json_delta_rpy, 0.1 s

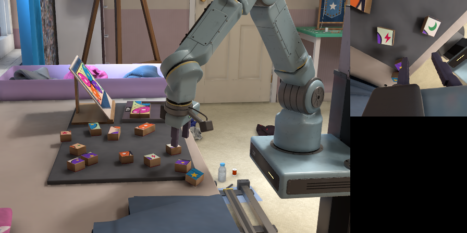R 485 252 76, 3 -21 -98, -62 -78 14, 44. Camera 625 1346 482, -12 -95 -30, -99 12 1

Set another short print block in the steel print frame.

{"arm": {"position": {"x": -2.8, "y": 27.0, "z": -3.1}, "rotation": {"roll": -1.3, "pitch": 0.2, "yaw": -2.2}}}
